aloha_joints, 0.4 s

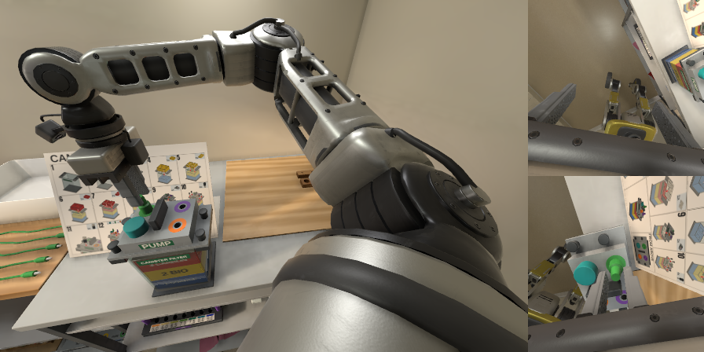R joints 115 34 -106 97 111 -86 15, 444 -129 258, 0 0 -100, 71 -70 -1, 23. L joints 148 40 -115 101 134 -98 54, 362 178 418, 0 0 -100, 0 -100 0, 110. Torso joints 469. Base. Head -54 38. Camera 91 -70 505, 46 -64 -61, -81 -59 0
[2.588, 0.696, -2.015, 1.757, 2.344, -1.710, 0.941, 1.00, 2.010, 0.585, -1.842, 1.700, 1.934, -1.508, 0.262, 0.21, 0.469, 0.000, 0.000, 0.000, -0.943, 0.662]

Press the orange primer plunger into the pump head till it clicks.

[2.586, 0.697, -2.016, 1.763, 2.343, -1.705, 0.944, 1.00, 2.089, 0.685, -1.813, 1.710, 1.980, -1.611, 0.191, 0.40, 0.470, 0.000, 0.000, 0.000, -0.942, 0.662]
